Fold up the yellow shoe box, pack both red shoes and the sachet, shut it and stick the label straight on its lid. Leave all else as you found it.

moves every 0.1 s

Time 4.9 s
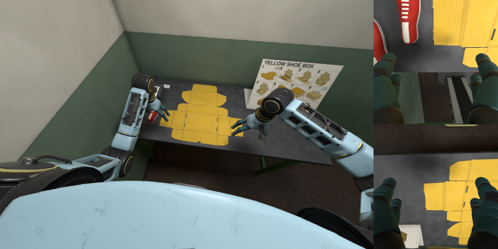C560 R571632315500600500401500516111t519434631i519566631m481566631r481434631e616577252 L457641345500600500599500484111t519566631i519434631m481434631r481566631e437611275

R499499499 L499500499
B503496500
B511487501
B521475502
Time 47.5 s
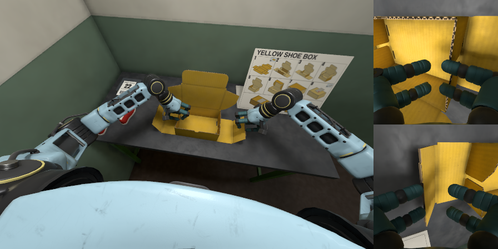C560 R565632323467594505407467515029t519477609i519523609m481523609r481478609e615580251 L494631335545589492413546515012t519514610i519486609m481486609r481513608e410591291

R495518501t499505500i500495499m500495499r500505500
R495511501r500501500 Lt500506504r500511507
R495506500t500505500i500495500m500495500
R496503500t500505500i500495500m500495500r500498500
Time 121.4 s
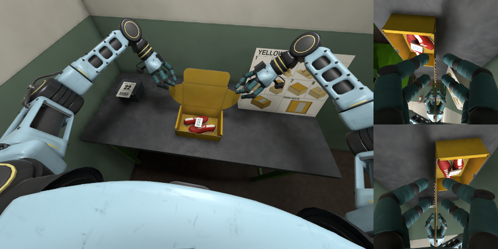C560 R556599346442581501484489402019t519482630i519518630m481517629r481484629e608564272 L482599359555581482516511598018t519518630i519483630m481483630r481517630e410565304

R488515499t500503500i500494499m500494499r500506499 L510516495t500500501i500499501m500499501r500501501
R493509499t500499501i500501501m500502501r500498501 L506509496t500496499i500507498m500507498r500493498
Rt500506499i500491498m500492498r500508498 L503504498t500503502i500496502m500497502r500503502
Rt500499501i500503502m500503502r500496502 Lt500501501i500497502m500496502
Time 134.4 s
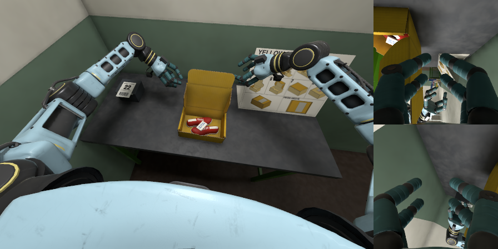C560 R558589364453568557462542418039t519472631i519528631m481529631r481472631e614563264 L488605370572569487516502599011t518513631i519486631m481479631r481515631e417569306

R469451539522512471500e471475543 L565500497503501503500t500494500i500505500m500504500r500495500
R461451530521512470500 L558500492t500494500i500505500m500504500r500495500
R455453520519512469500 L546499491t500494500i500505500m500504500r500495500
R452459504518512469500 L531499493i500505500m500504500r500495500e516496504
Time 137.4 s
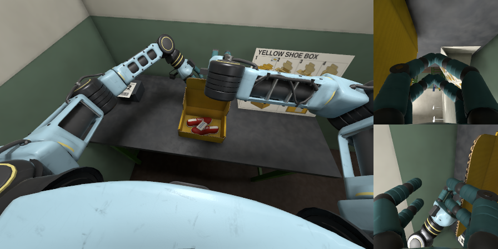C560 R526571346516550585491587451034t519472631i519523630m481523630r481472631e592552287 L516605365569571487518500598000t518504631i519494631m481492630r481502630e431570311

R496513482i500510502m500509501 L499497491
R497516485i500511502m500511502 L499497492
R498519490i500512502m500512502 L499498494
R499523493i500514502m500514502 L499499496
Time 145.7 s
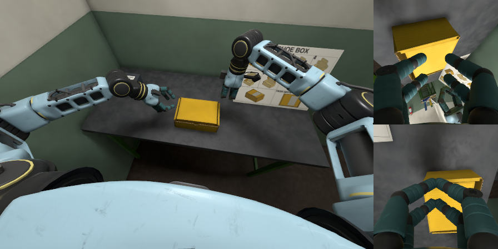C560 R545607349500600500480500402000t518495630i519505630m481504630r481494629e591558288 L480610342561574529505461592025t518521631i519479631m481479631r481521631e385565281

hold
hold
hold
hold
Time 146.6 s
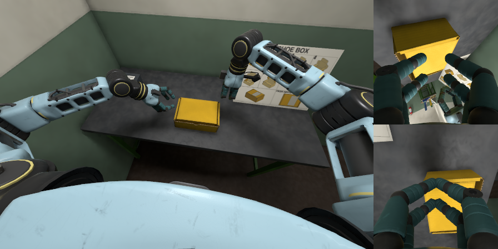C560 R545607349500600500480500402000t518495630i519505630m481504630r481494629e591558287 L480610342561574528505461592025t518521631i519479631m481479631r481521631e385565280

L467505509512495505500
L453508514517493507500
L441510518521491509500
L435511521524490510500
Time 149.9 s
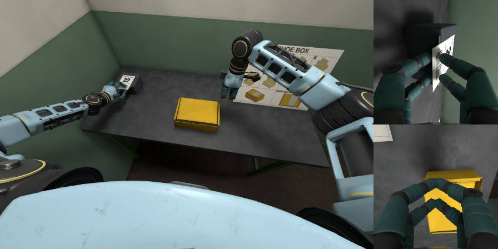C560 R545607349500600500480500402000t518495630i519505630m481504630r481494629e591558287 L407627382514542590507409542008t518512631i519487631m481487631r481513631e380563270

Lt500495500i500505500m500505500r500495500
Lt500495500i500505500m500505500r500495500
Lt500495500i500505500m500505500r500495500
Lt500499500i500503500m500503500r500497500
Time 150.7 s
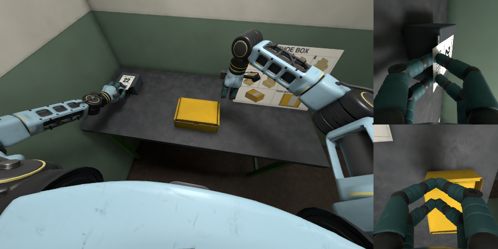C560 R545607349500600500480500402000t518495630i519505630m481504630r481494629e591558287 L407627382514542590507409541000t518506630i519494630m481494630r481506630e380563270

Lm500527482
Lt500482490
R501499500500499500500 L500500497
R501499503500498500500 L500500495
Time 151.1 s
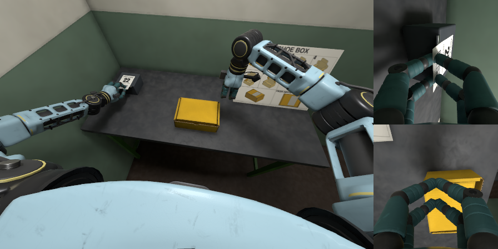C560 R545607349500600500481500402000t518495630i519505630m481504630r481494629e591558287 L407627382514542590507409541000t518505630i519494630m481494630r481505630e380564270

R501499506500497500500 L500498492
R501499508501496500500 L499497488
R501499506 L498495483
L498493478
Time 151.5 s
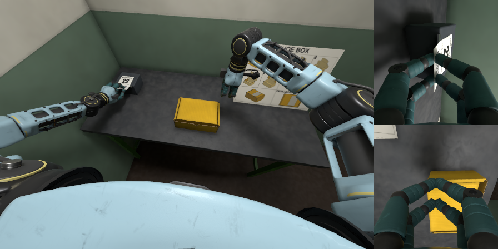C560 R545607351500600500484500401000t518495630i519505630m481504630r481494629e589558288 L406626379514542590507409541000t518505630i519494630m481495630r481506630e379562268

L497489477
L497485476
L498480478
L498474482
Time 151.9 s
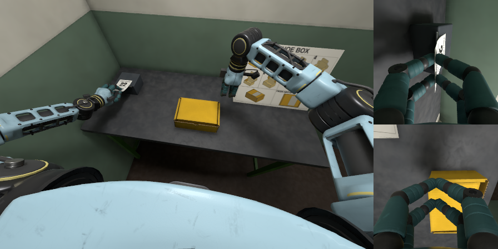C560 R545607352500600500485500401000t518495630i519505630m481504630r481494629e589558288 L405621372514542590507409542000t518505630i519494630m481495630r481505630e376555263

L503466488
L509457492499500500500
L523452497
L541454501497500500500
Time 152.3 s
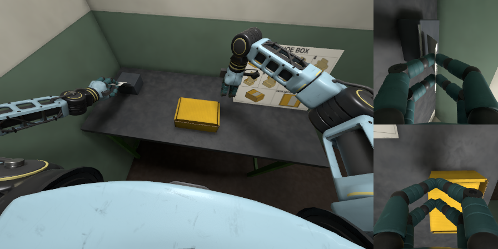C560 R545607352500600500485500401000t518495630i519505630m481504630r481494629e589558289 L409608370513543589506410542000t518505630i519494630m481495630r481505630e375547259

L558461504496501501500
L570468506494501501500
L575474506494501501500e510538531
L578477503493501501500
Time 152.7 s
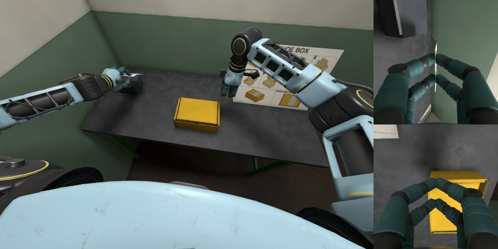C560 R545607352500600500485500401000t518495630i519505630m481504630r481494629e589558289 L427598372513547587507412546000t518505630i519494630m481495630r481505630e376553265

L579481497494501501500
L581486489494501501500
L581491483494501501500
L581494480495500501500
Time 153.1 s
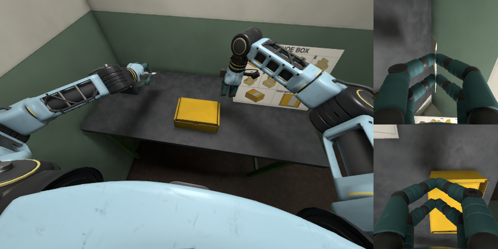C560 R545607352500600500485500401000t518495630i519505630m481504630r481494629e589557288 L456594370513554583508416554000t518505630i519494630m481495630r481505630e384566278

L580496477495500501500
L578499473495500501500
L575502468494500501500
L572507463494500501500
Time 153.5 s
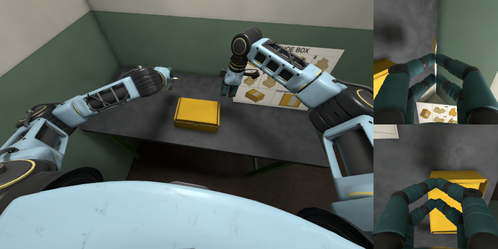C560 R545607352500600500485500401000t518495630i519505630m481504630r481494629e588557288 L481594361512559580509420559000t518505630i519494630m481495630r481505630e401578293

L570511459495500501500
L568514456496500501500
L566515455497500500500
L563515455497500500500
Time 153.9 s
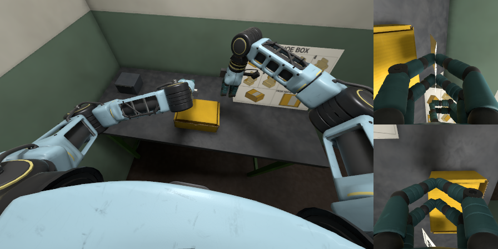C560 R545607352500600500485500401000t518495630i519505630m481504630r481494629e588557288 L503599347511563577509422562000t518505630i519494630m481495630r481505630e421585301

L555514460
L543511469
L528507479
hold
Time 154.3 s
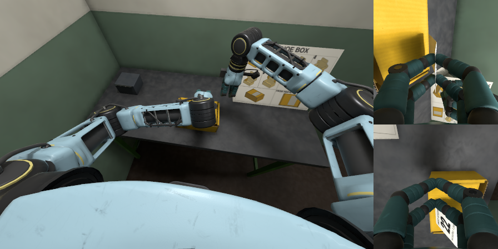C560 R545607352500600500485500401000t518495630i519505630m481504630r481494629e588557288 L516602338511564576510423563000t518505630i519494630m481495630r481505630e436588302

L505501494t500483490i500527481
hold
hold
hold
hold
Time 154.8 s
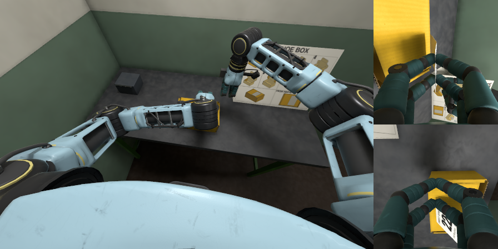C560 R545607352500600500485500401000t518495630i519505630m481504630r481494629e588557288 L517602337511564576510423564000t518505630i519494630m481495630r481505630e438589302

hold
hold
L498500500
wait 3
L500499499
hold
L500500499
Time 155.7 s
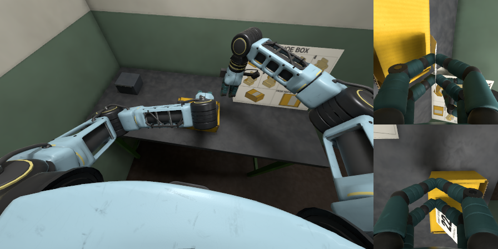C560 R545607352500600500485500401000t518495630i519505630m481504630r481494629e588557288 L517603338512564576510423564000t518505630i519494630m481495630r481505630e438589302

L500507501
L500514503
L500521501t500484491
R497500499 L499524496
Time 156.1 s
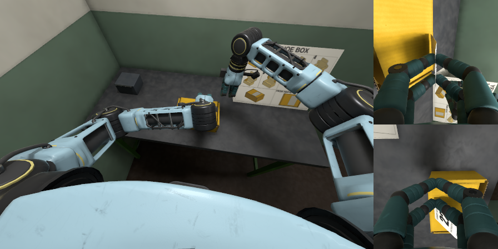C560 R545607352500600500485500401000t518495630i519505630m481504630r481494629e588557288 L517607338511564576510423564000t518505630i519494630m481495630r481505630e437589301

R487502500 L498525490
R473505501 L497525487
R454510503 L497524486
R440514504 L498523487
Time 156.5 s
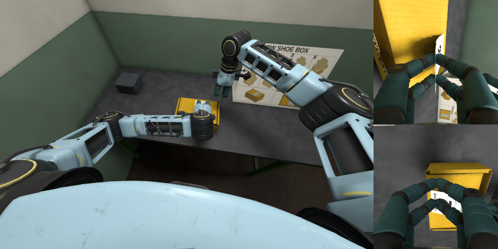C560 R535609353500600500485500401000t518495630i519505630m481504630r481494629e583558291 L517616335511564576510423563000t518505630i519494630m481495630r481505630e435592299

R440514504 L498520489
R450511503 L498517492
R468506501 L499511494500501500500
R484503500
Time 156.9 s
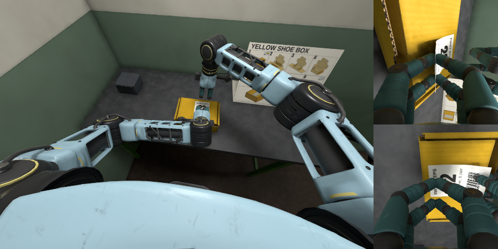C560 R521613354500600500485500401000t518495630i519505630m481504630r481494629e569560294 L517621332512564576510423563000t518505630i519494630m481495630r481505630e435595297

hold
hold
hold
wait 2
R500509498
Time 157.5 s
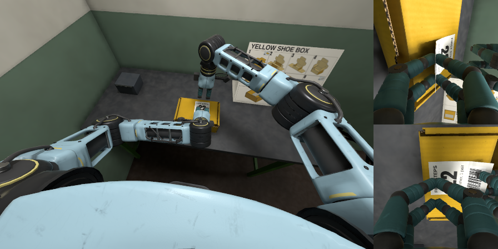C560 R520613354500600500485500401000t518495630i519505630m481504630r481494629e568560294 L516621332512564576510423563000t518505630i519494630m481495630r481505630e434595296

R500519497 L499499499500501500500
R500525496 L499499500500502500500
R500524496
R500520496
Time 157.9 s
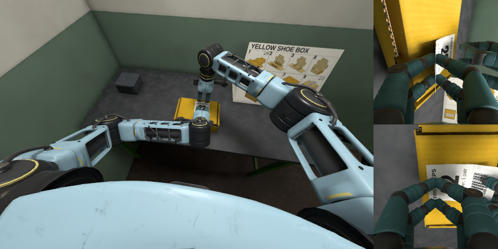C560 R520620353500600500485500401000t518495630i519505630m481504630r481494629e568563294 L516621332513564575511423563000t518505630i519494630m481495630r481505630e434594297

R500516497 L499500499500501500500
R500512498
R500509499 L500500499
R500506499e497499501
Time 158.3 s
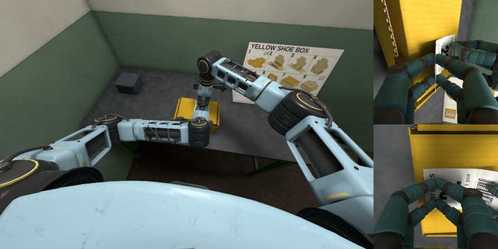C560 R520624353500600500485500401000t518495630i519505630m481504630r481494629e568565293 L516621332513564575511423563000t518505630i519494630m481495630r481505630e433594297

Lt500488494i500521487m500521487r500479487
Lt500496498i500508496m500507496r500492496
Lt500501500i500499500m500499500r500501500
Lt500503500i500497500m500497500r500503500
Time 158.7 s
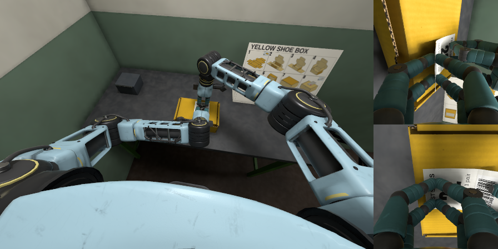C560 R520625353500600500485500401000t519495630i519505630m481504630r481494629e568565294 L516622333513564575511423563000t518506630i519494630m481494630r481506630e433594297

Lt500505500i500495500m500496500r500505500
Lt500512500i500489500m500489500r500511500
Lt500510501i500487501
Li500487501
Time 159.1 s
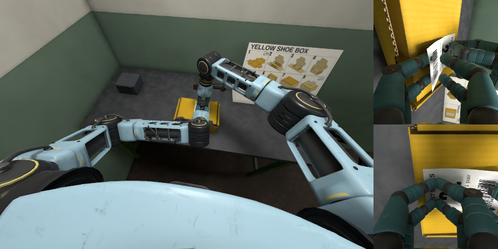C560 R520625353500600500485500401000t519495629i519505630m481504630r481494629e568565294 L516621333514564575511423563014t518515630i519485630m481485630r481515630e433594297

hold
Li500494500r500501501
hold
Li500498500
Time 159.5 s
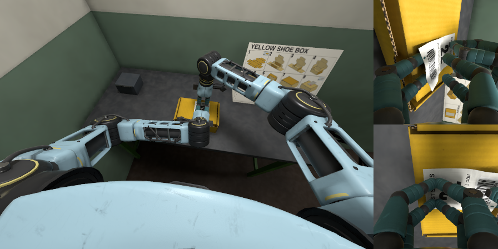C560 R520625353500600500485500401000t519495629i519505630m481504630r481494629e568565294 L516622333514564575511423563023t518518631i519478631m481482631r481518631e433594297

Li500499500
Li500501500
hold
Li500502500
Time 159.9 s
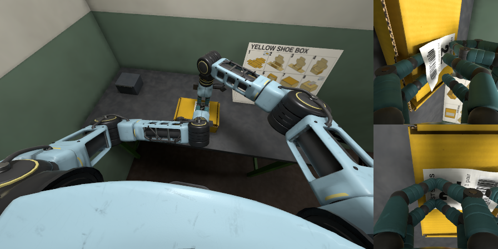C560 R520625353500600500485500401000t519495629i519505630m481504630r481494629e568565294 L516621333514564575511423563023t518518631i519478631m481481631r481518631e433594297

hold
Li500502500
Li500502500
L499499498
